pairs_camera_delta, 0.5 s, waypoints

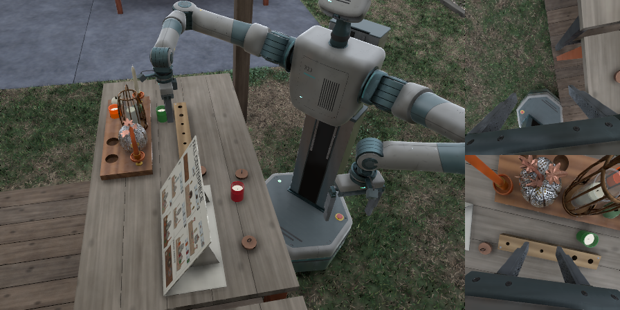R -263 -170 1488, -2 72 69, -25 -67 69, 67. L 364 184 1134, -1 72 69, -99 10 -11, 128. Base. Camera 1065, 2 -72 -70

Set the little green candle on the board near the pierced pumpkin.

R: position x=-28 y=-45 z=+60 rotation rx=+0.0 ry=+0.1 rz=+0.2 grip=+3 | L: position x=+9 y=+3 z=+2 rotation rx=-0.5 ry=+0.6 rz=-0.5 | base forward=+0 left=+0 turn_left=+0.0
